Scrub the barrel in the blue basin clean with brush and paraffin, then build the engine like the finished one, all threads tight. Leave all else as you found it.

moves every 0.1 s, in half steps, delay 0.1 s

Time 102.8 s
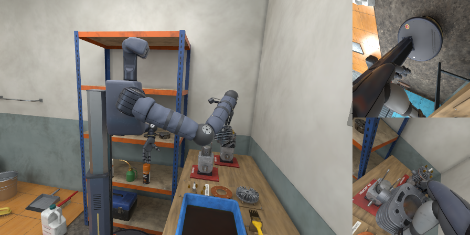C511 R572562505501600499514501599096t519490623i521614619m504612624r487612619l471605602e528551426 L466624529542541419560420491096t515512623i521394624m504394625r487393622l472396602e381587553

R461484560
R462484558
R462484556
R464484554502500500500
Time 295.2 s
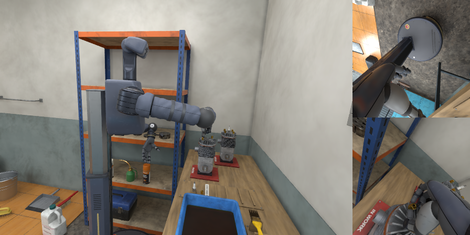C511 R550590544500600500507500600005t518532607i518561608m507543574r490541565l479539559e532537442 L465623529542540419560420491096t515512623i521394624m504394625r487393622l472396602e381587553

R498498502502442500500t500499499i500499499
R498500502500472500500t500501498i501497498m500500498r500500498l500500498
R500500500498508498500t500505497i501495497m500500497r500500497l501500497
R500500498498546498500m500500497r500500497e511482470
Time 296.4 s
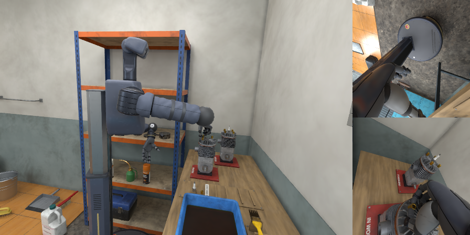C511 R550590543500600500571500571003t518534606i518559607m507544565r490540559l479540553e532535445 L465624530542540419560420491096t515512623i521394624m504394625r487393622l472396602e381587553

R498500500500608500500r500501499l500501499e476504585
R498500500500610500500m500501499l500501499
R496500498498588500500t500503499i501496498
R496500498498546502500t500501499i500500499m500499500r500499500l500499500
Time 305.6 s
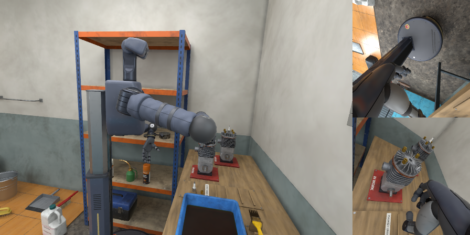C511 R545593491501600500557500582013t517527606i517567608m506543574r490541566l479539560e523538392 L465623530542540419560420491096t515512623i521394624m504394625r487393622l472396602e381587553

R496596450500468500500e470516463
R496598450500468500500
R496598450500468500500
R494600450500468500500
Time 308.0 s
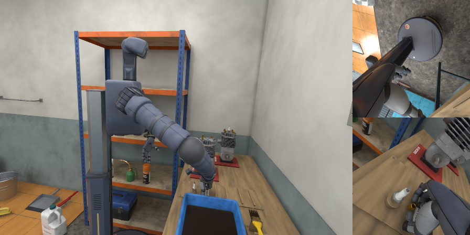C511 R543651472499600499514501599013t517527606i517567608m506543574r490541566l479539560e514556390 L465623530542540419560420491096t515512623i521394624m504394625r487393622l472396602e381587553

Rt500505500i500495500
hold
Ri500495500
Ri501495500
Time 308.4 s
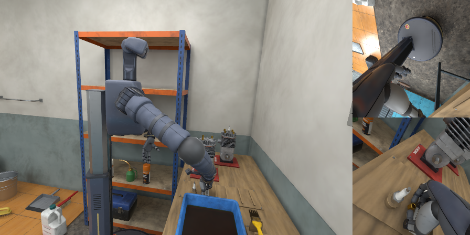C511 R543651472499600499514501599007t517531606i518563608m506543574r490541566l479539560e514556390 L465623530542540419560420491096t515512623i521394624m504394625r487393622l472396602e381587553

Rt500501500i501495500
Rt500502500i501494499
Rt500503500i500497499
Rt500502499i500497498l500500499
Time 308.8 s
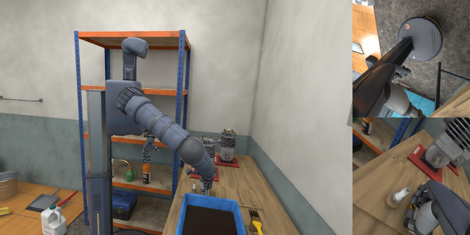C511 R543651472499600499514501599003t517532607i519558608m506543574r490541566l479539560e514556390 L465623530542540419560420491096t515512623i521394624m504394625r487393622l472396602e381587553

Rt501505497i501494497m500500497r500500497l500500497
Rt501508495i502491494l501500497
Ri502492495m500500497r500500497
Rt501509496i502490495m500500497r500500497l501501498
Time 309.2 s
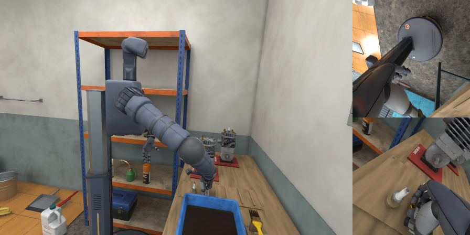C511 R543651471499600499514501599002t518534606i518558608m506543572r490541564l479539557e514556390 L465623530542540419560420491096t515512623i521394624m504394625r487393622l472396602e381587553

Rm500500497l500500498
Rm500500497r500500497l500500498
Rm500500497r500500497l500500498
R500488500
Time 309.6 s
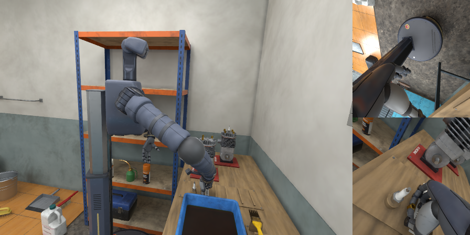C511 R543651472499600499514501599002t518534606i519557608m506544568r490540560l479540555e514556390 L465623530542540419560420491096t515512623i521394624m504394625r487393622l472396602e381587553

R500456500m500500497r500501497l500501498
R500430500
R500418500e505452474
R500418506500498500500m500501498r499501499l500501498e505454480
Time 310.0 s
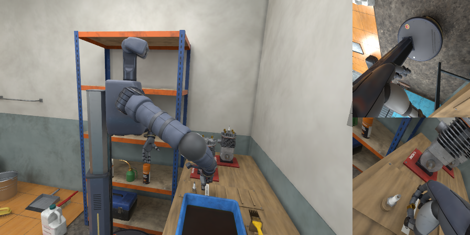C511 R543641472500600500514500599002t518534606i519557609m506544565r490541557l479541552e514552387 L465624529542540419560420491096t515512623i521394624m504394625r487393622l472396602e381587553

R503418516500496500500e508460490
R505418526500492500500e512464499
R508418536500490500500r500501499e518464509
R508416542500488500500
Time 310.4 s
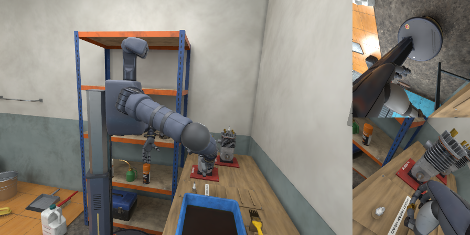C511 R544622475500600500509500600002t518534606i519557609m506545563r490542556l478542551e516542384 L465623529542540419560420491096t515512623i521394624m504394625r487393622l472396602e381587553

R508414546500488502500
R510414546500488502500
R510412548500488500500
R512412550500486500500e525462533
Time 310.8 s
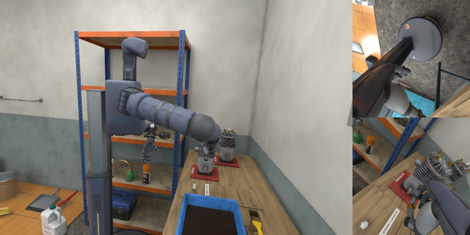C511 R546603485500600500500500600002t518534606i519557609m506545563r490543556l478542550e521535389 L465623530542540419560420491096t515512623i521394624m504394625r487393622l472396602e381587553

R516416551500486500500
R520424555500488500500
R524438557502488500500
R530454557502488500500
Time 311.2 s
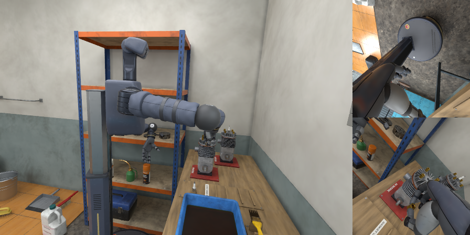C511 R549587495500600500491500600002t518534606i519557609m506545563r490543556l478542550e527528398 L465623530542540419560420491096t515512623i521394624m504394625r487393622l472396602e381587553

R537470558500490500500
R539480560500492500500
R537488558500492500500e517498573
R532498557500494498500e513496570
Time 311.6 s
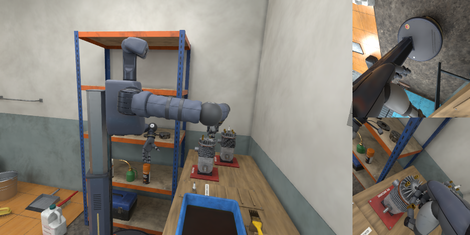C511 R557579510500600500483500598002t518534606i519557609m506545563r490543556l478542550e532527413 L465623530542540419560420491096t515512623i521394624m504394625r487393622l472396602e381587553

R524508553500496498500
R516516549
R512518546
R508516536
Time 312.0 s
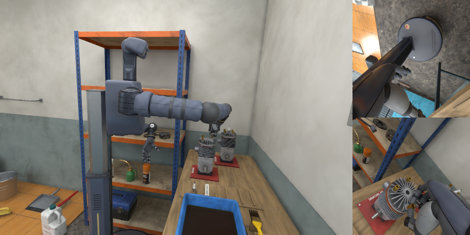C511 R562581522500600500480500598002t518534606i519557609m506545563r490543556l478542550e534528427 L465623530542540419560420491096t515512623i521394624m504394625r487393622l472396602e381587553

R503510518
hold
hold
hold
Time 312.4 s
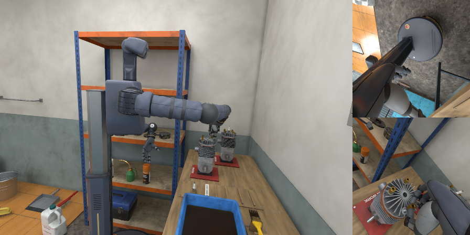C511 R563583525500600500480500598002t518534606i519557609m506545563r490543556l478542550e534530433 L465624530542540419560420492096t515512623i521394624m504394625r487393622l472396602e381587553

hold
hold
R502500498
hold
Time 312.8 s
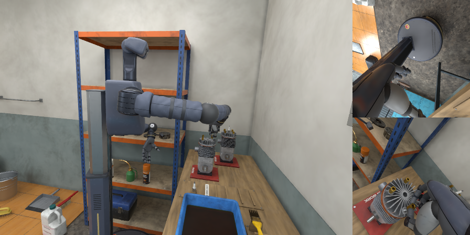C511 R563583525500600500480500598002t518534606i519557609m506545563r490543556l478542550e534530433 L465624530542540419560420492096t515512623i521394624m504394625r487393622l472396602e381587553

hold
hold
hold
R500508504
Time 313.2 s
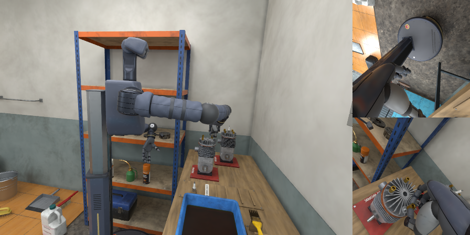C511 R563583525500600500480500598002t518534606i519557609m506545563r490543556l478542550e534530432 L465623529542540419560420491096t515512623i521394624m504394625r487393622l472396602e381587553

R500518506
R500520504
R502516500
R500514500
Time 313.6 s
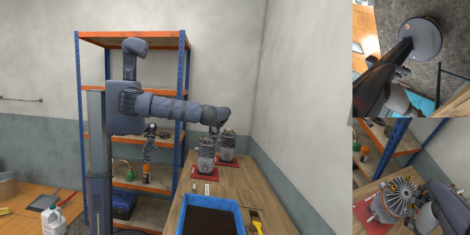C511 R563587526500600500480500598002t518534606i519557609m506545563r490543556l478542550e534532433 L465624530542540419560420491096t515512623i521394624m504394625r487393622l472396602e381587553

R500512500
R500506500500498500500
hold
hold
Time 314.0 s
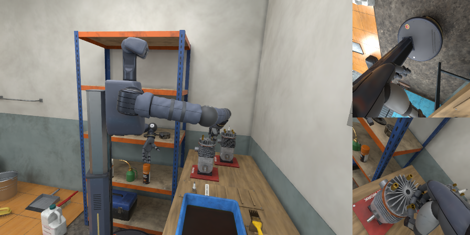C511 R563589526500600500480500598002t518534606i519557608m506545563r490543556l478542550e533533434 L465623529542540419560420491096t515512623i521394624m504394625r487393622l472396602e381587553

R500502500500530500500e503470478
R500502500500560500500
R500500500500570500500t501508496i501492495
R500500500500566500500t501507496
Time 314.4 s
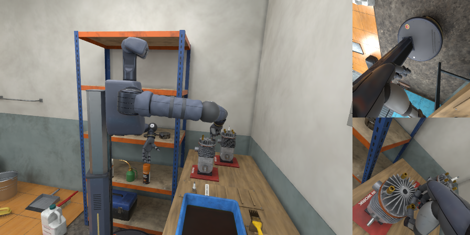C511 R563589526500600500508500600002t518533607i519557608m506545563r490543556l478542550e534528430 L465623529542540419560420491096t515512623i521394624m504394625r487393622l472396602e381587553

R498500500500564500500
R498502500500562502500i501492496e500476504
R496502500500566502500t500507497e502520504
R496502500500580500500e501552512 Le500500500
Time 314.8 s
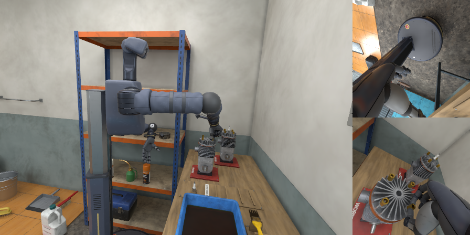C511 R563589525500600500553500585003t518534606i518557608m506545563r490543556l478542550e534519428 L465623530542540419560420491096t515512623i521394624m504394625r487393622l472396602e381587553

R498502500500590500500
R498500502500600500500
R498500502498606500500
R498500502498610502500
